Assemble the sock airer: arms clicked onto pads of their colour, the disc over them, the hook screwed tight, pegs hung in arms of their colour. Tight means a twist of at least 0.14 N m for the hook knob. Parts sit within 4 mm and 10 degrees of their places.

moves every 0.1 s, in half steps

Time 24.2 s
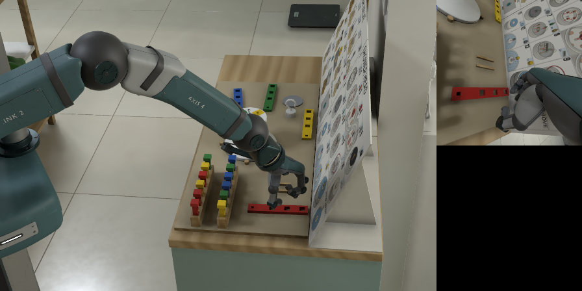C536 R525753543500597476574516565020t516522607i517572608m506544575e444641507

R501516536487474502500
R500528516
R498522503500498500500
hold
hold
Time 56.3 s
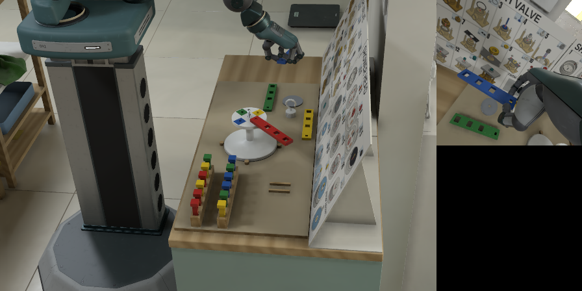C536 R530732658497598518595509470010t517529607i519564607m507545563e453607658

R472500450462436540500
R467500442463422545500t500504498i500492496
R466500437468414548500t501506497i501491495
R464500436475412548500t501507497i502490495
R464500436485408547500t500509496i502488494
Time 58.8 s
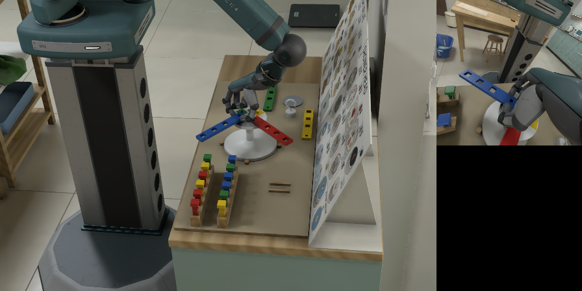C536 R499741607481595474433507574010t517529606i518564607m507545563e464639630

R500512500501498498500
hold
hold
hold
hold
hold
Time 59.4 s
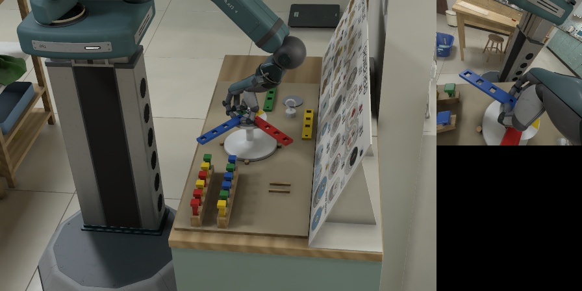C536 R499743607481595474433507574010t517529606i518564607m507545563e465640630

hold
R499502502501500503500
hold
Ri502493497
Ri501493497
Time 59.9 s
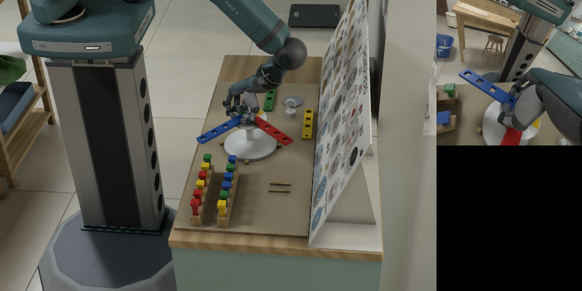C536 R499743607480595474433506574010t517529606i518564607m507545563e465641630

hold
Rt500505497i501491496
Rt500506497i502490495
Rt500509496i502488494
R498502499t500510495i502487493
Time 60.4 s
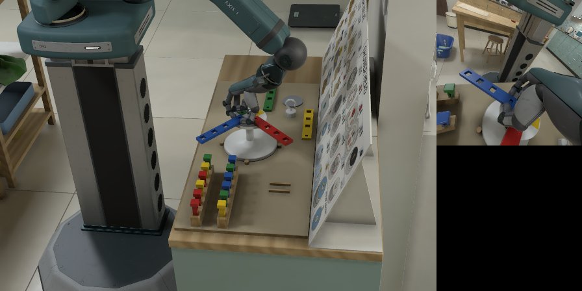C536 R499743607480595474433505574010t517529607i518564607m507545563e465641630

R498504499t501511495i503486493
R500504500
R500504500
R499506502
hold
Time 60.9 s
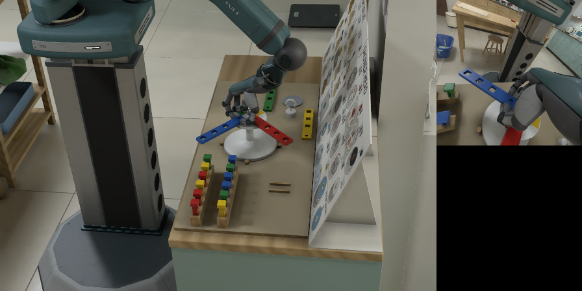C536 R499743607480595474433506574010t518529607i519563607m507545563e465642630

R498506499
hold
R497502501
R497500501
R499496502
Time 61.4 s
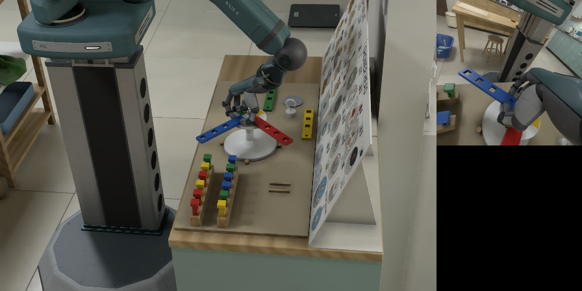C536 R499743607480595474433506574010t518529607i519563607m507545563e465641630

R499494502
hold
hold
R498496499500500500500t500506498i501493497
Rt500500499i500499500
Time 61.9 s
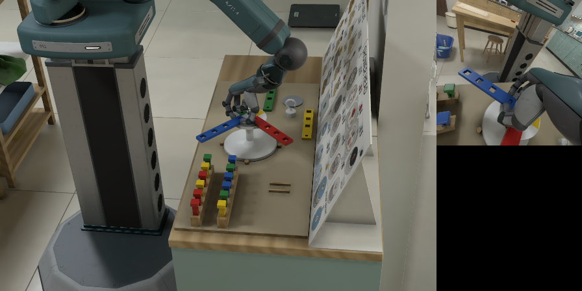C536 R499743607479594474433505574010t517529607i519563608m507545563e465641630

Rt500498500i500502500
Rt500495500i500504500
Rt499493500i499508499m500499503
Rm500499506
Rt500498500
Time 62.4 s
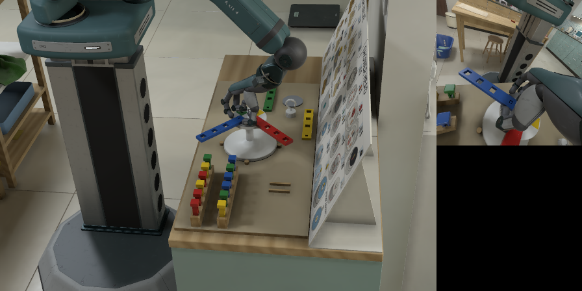C536 R499743607480594474433505574021t516521607i518571608m507544567e465641629

Rt500500499i499501500m499500506
Rm499500506
hold
R500490500
R500474500
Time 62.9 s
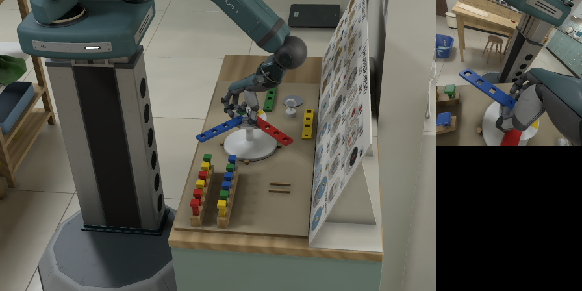C536 R499741607480595474433505574021t516522606i517572608m506544574e465641630

R502464501497504501500
R505464503490508496500
R517470506477520491500
R530480509463540487500
R541486513451556480500
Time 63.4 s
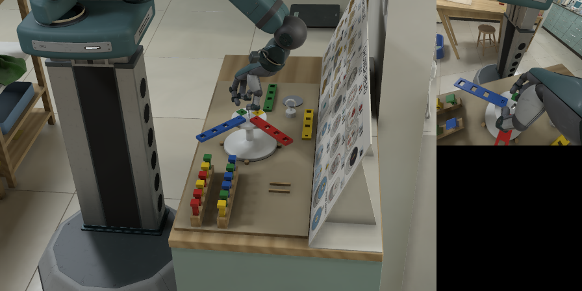C536 R504734608479589459451526583021t516522606i517572608m506544574e463632632

R546492517449570471500
R546496521453578466500
R546500521459584463500
R546502521467586459500
R544506524476588455500
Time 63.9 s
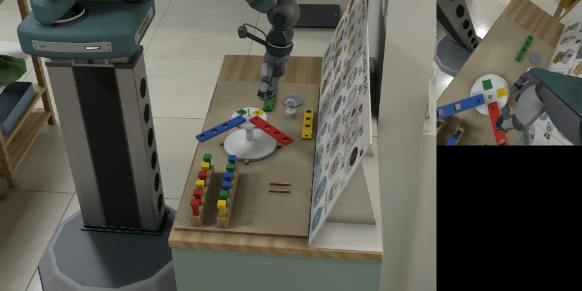C536 R516733614469579447530561574021t516522606i517572608m506544574e460622639

R544508527484590453500
R547512531493590451500
R550514533502588447500
R553518537510586445500
R553524537516580447500
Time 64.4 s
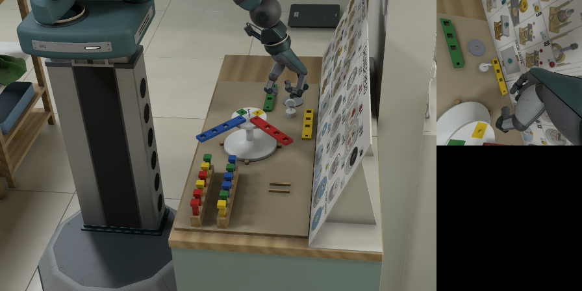C536 R530737623474593474593531519021t516522606i517571608m506544574e457616643

R550534533521570450500
R540552527521552459500
R526574518515532472500
R513580510509516485500
R504570505
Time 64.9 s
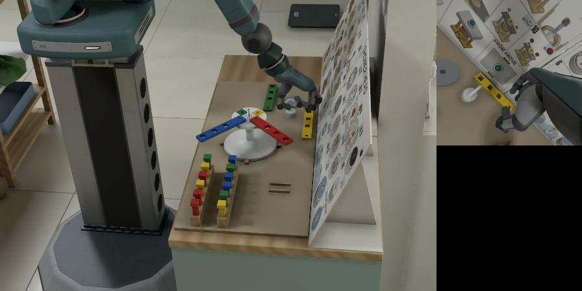C536 R538753628494600493599505487021t516522606i517571608m506544574e463625644

R499546502501502498500
R499520502
hold
hold
R498500499
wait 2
R498500499
hold
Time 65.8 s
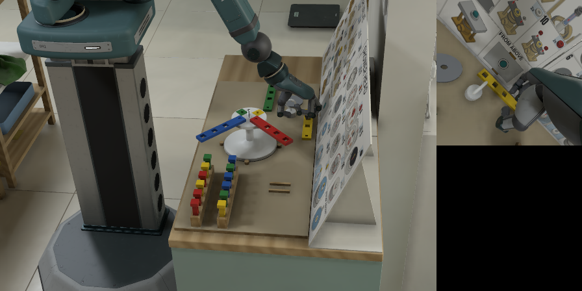C536 R538758628494600493599505487021t516522606i517571608m506544574e465630643

hold
hold
R500518500498500499500
R500534500
R500534500
R499524502501502498500
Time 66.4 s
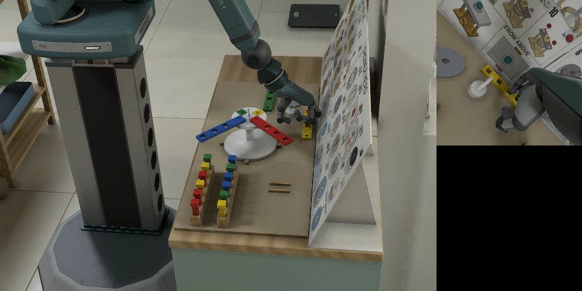C536 R538763628494600493599505487021t516522606i517571608m506544574e467634643

R492512505507512497500
R484506507514522497500
R479502508518526497500
R478502510519528495500
R479502508519530495500
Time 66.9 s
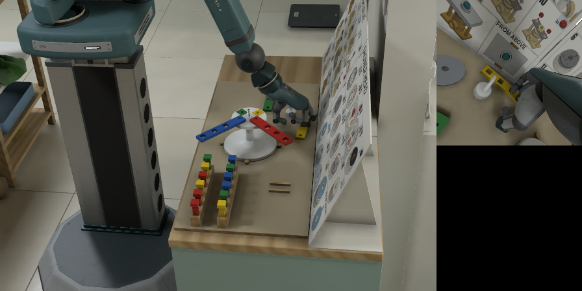C536 R535764631498600506595504470021t516522606i517572608m506544574e467634643

R480502506518526494500
R486502503512516496500
hold
R497490501502502501500
R497478501i499499500
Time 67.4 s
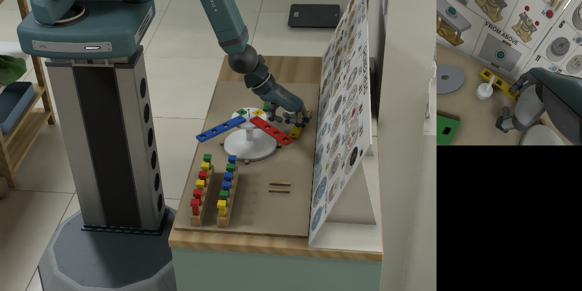C536 R532764632502599514591504458021t516522606i517572608m506544574e466632643

R500468500500500500500
R500466500
R500478500
hold
hold
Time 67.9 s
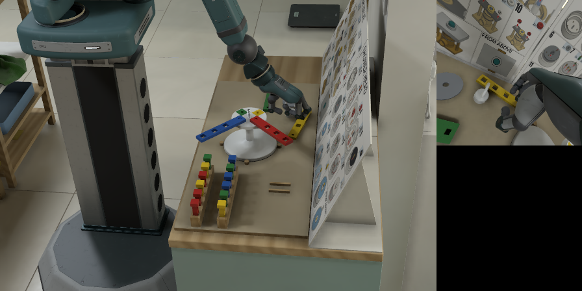C536 R533758632502599514591504458021t516522606i517571608m506544574e464627643

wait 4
R499500502
hold
hold
hold
R504490482497498501500
R508482460493496503500
R511482448492496505500
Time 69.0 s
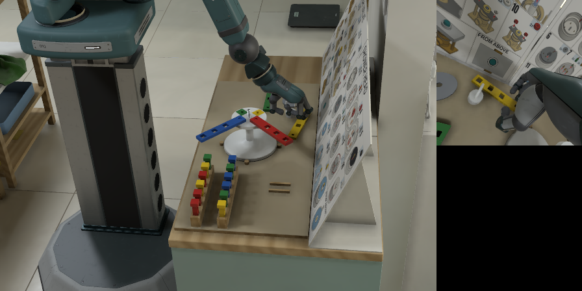C536 R533756628501599512591504459021t516522606i517571608m506544574e463626641

R512492446492496505500
R506512464495498501500
R501528487
R499524497
hold
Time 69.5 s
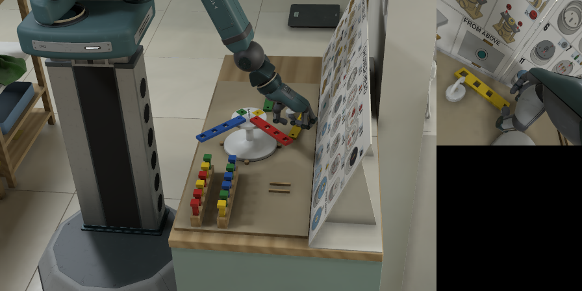C536 R535759621499600508592504461021t516522606i517571608m506544574e464630638

hold
hold
R498516499
R498530496
R499532497
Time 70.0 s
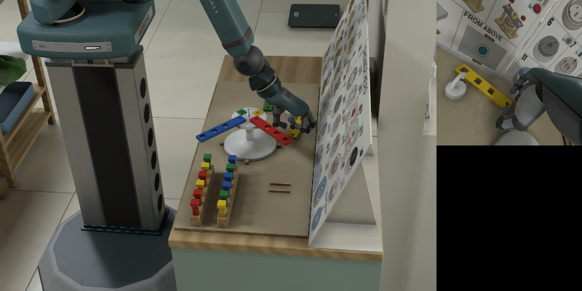C536 R535762620499600508592504460021t516522606i517571608m506544574e465633637

R500526500
R499514502
hold
hold
Rt501505500i501495500
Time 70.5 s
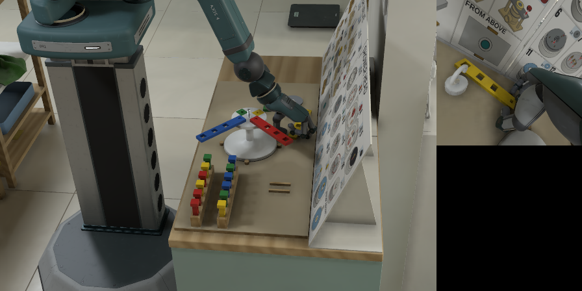C536 R535766620499600508592504460020t516522606i517571607m506544574e466636637

hold
Ri501495500
Rt500502500i500495500
Ri500495500
Rt499497500i500495500
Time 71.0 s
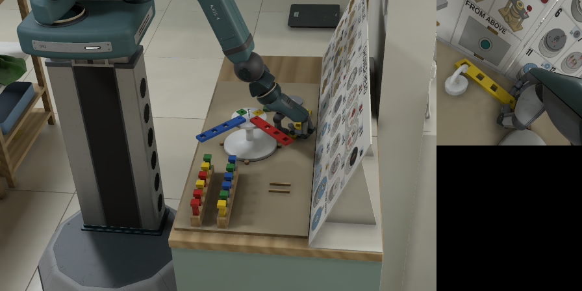C536 R535766620499600508592504460012t517527606i518564608m506543574e466636637

Rt500500499i500498499
Rt501507498i501494497m500500498
Rt501513496i502490494m501500497
Rt501513496i502488494
Rt501513495i503486493m500500497
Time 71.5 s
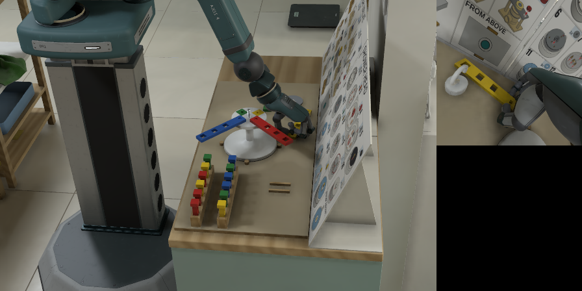C536 R535766620499600508592504460010t517528606i518563608m507544571e466636637

Rt501514494m500500497
Rm500500497
Ri502485492m500500497
R500500500
R500498500m500500497
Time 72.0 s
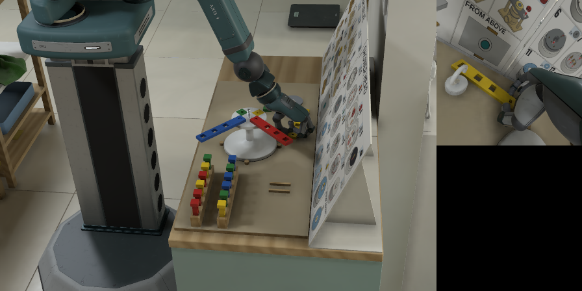C536 R535766620499600508592504460009t518529607i520563608m506544566e466636637

R500494500
R500488500
R500482500m500501498
R500476500
R500464500
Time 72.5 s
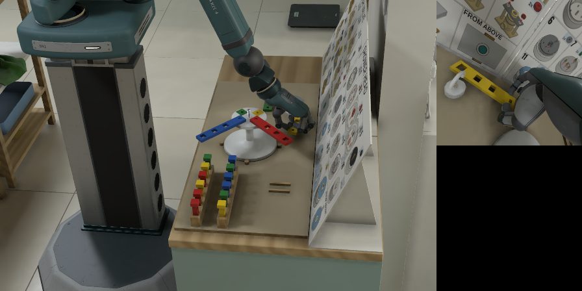C536 R535761620499600508592504460010t518529607i520563609m506545563e465633637

R500454500
R499448502
R499448502
R500456500
R500468500
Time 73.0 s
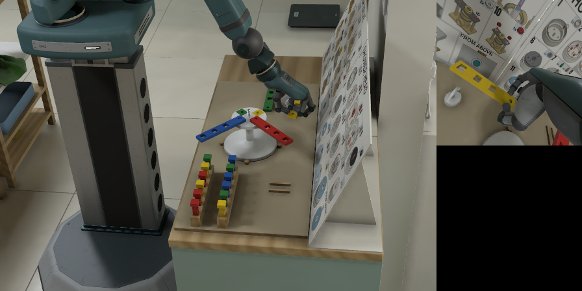C536 R535749620499600508592504460010t518529607i520563609m506545563e461623639

R500482500
hold
R500498500
hold
hold
R480488506
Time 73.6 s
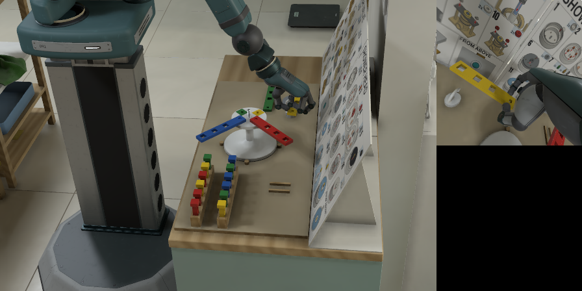C536 R534747620499600508592504460010t518529607i520563609m506545563e460621639

R460478511
R454476514
R458480512
R475488506
R492494502t502513493
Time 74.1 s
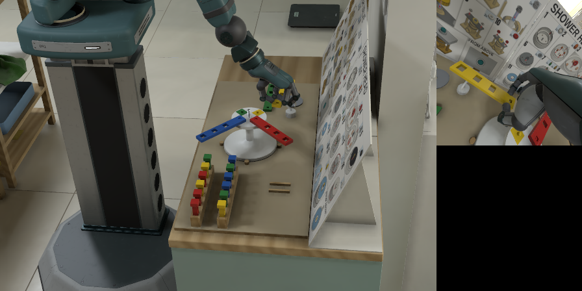C536 R525742623499600508592504460010t518529607i520563609m506545563e455613640

hold
hold
B499500500
B493500500
B483500500
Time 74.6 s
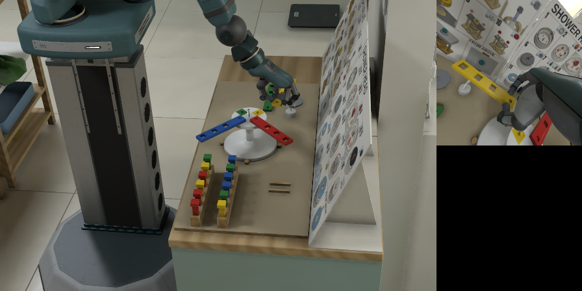C536 R525742624499600508592504460010t519529607i520563609m506545563e455613642

B470500500
B458500500
B448500500
B442500500
B437500501
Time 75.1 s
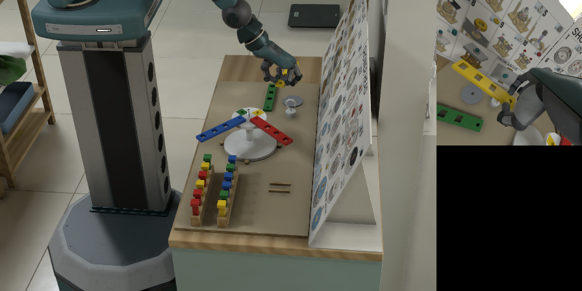C536 R529742650499600508592504460010t519529607i520563609m506545563e458613664

B435500501
B435500500
B439500500
B444500500
B452500500
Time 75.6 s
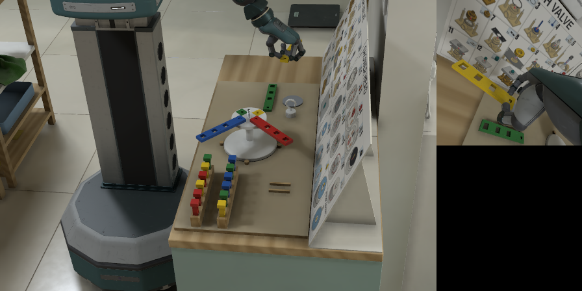C536 R534742682499600508592504460010t519529607i520563609m506545563e464613697

B463500500
B475500500
B487500500
hold
hold
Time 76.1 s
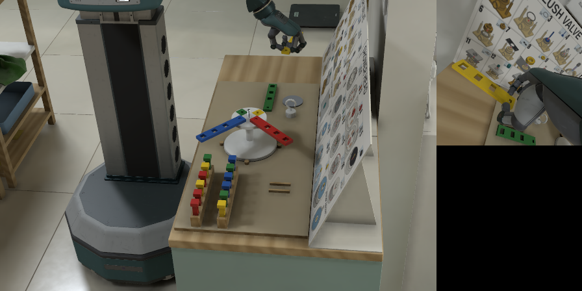C536 R536742691499600508592504460010t519529607i520563609m506545563e465613709

hold
hold
R493496481500504500500
R485494456500510500500
R475490426501518498500
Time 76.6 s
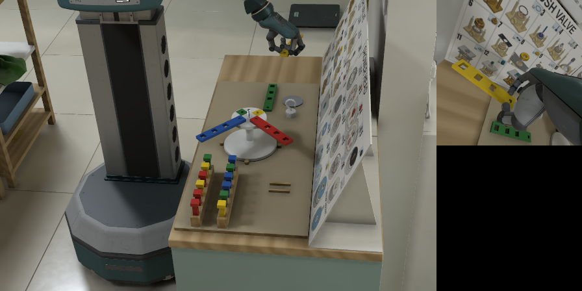C536 R534741685500600508590504456010t519529607i520563609m506545563e464613706

R470488404501522498500
R463486388502526501500
R461484380502526501500
R460484377500526500500
R460484374501526498500
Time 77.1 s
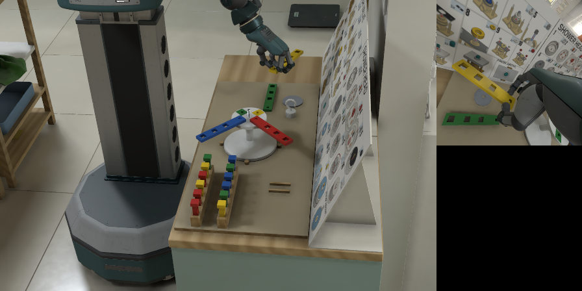C536 R525738655502600509577505436010t519529607i520563609m506545563e458612694

R459486376501526498500
R457486375500526500500
R458486378500524500500
R459488383500522500500
R466498402500518500500
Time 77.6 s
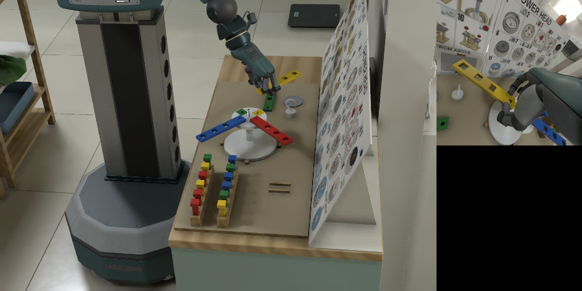C536 R515734624505599510561505421010t519529607i520563609m506545563e451614681

R475510426500514500500
R483524459498508499500
R492532483
R497524498
hold
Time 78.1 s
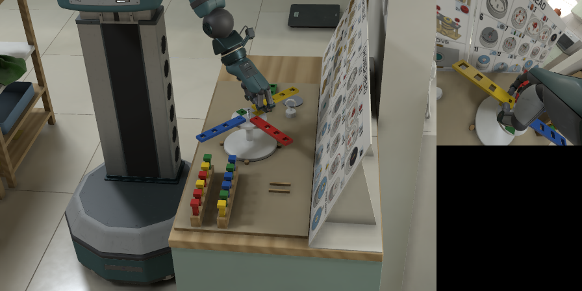C536 R512740617506599509557505418010t519529607i520563609m506545563e450620676

hold
hold
R500506500
R501512498499498502500
R501512498
R500508500
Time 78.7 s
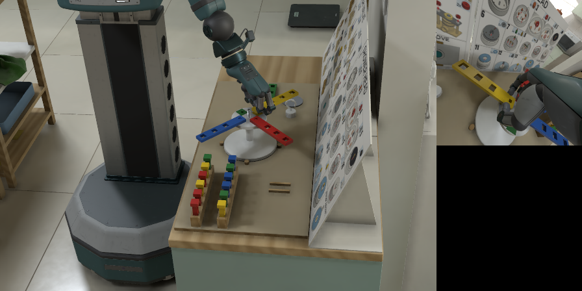C536 R512742616505599509558505419010t519529607i520563609m506545563e451622675

R499506502
hold
R500500500
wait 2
R500502500
R500506500
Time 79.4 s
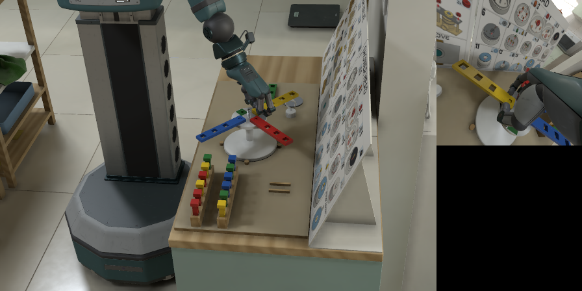C536 R512743616505599509558504419010t519529607i520563609m506545563e451622675

hold
R499506502
hold
R500506500
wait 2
R500504500
R500500500t502513494
R500496500
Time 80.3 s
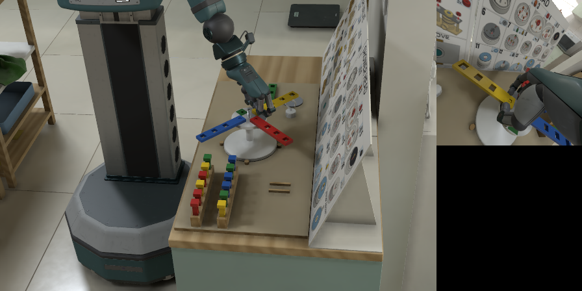C536 R512743616505599509558504419010t519529607i520563609m506545563e451623675

hold
R499494502
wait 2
Rt501507497i500492496
Rt500500499i500499500
Rt500498500i500502500
Rt500495501i501504500
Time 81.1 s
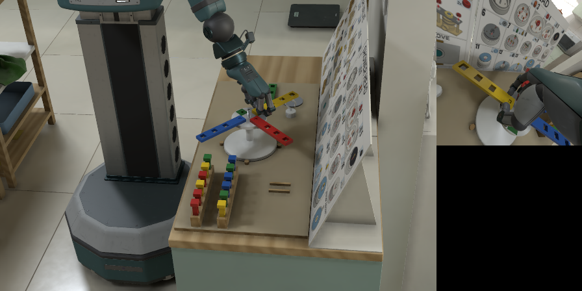C536 R512742616505599509558504419011t519529607i520564610m506545563e451622675

Rt499492500i499509499m500499503
Rt499494500i498508499m500500506
Rt498497499i497504499m500498507
R500500500m500500506
Rm500500505
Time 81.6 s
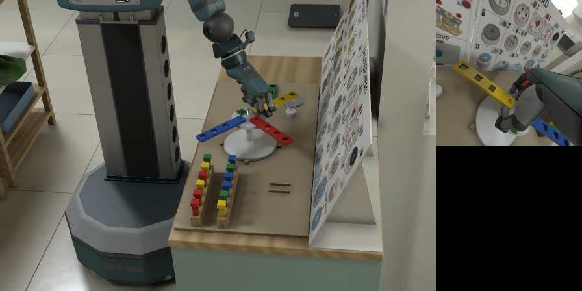C536 R512742616505599509558504419021t517522606i517572608m506543570e451622675

hold
R500492500m500500502
R500476500m500500501
R500466504500498500500
R502468513499494502500
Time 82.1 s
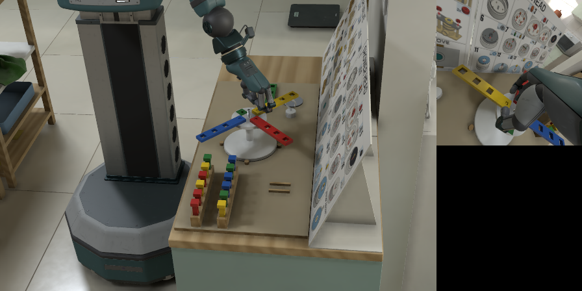C536 R512738617505599509558504419021t517522606i517572608m506543574e450619676

R507482535494482506500
R514494562487466511500
R520508590482452515500
R524518611478442517500
R524530618476438516500
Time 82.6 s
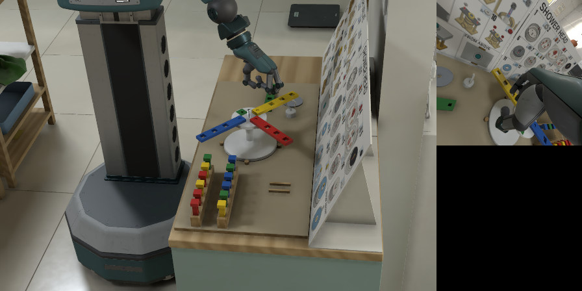C536 R516738634494600495582502443021t517522606i517572608m506544574e453614684

R524542613477440514500
R519558591481452512500
R514576558489470507500
R507578530496486502500
R504562512
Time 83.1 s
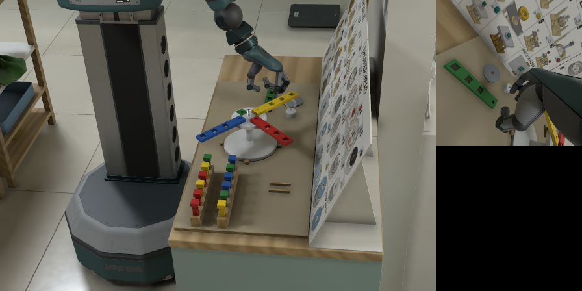C536 R519754653490597478597504476021t517522606i517572608m506544574e463622689

R501538505
R501516503500500500500
hold
hold
hold
